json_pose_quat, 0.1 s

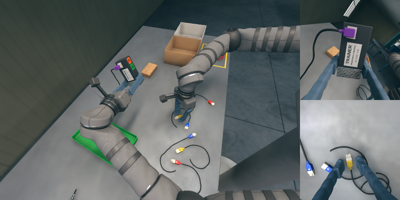R 467 47 20, 0 0 -100, 80 -60 0, 30. L 677 99 203, 15 -97 -18, -84 -22 49, 55. Camera 387 438 613, 34 -53 -78, -86 -50 -3
{"right": {"position": [0.467, 0.047, 0.020], "rotation": [0.000, -0.895, -0.447, -0.001], "gripper": 0.030}, "left": {"position": [0.677, 0.099, 0.203], "rotation": [0.529, 0.690, -0.333, 0.364], "gripper": 0.055}}

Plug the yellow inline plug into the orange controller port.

{"right": {"position": [0.466, 0.046, 0.015], "rotation": [0.000, -0.895, -0.447, -0.002]}, "left": {"gripper": 0.046}}
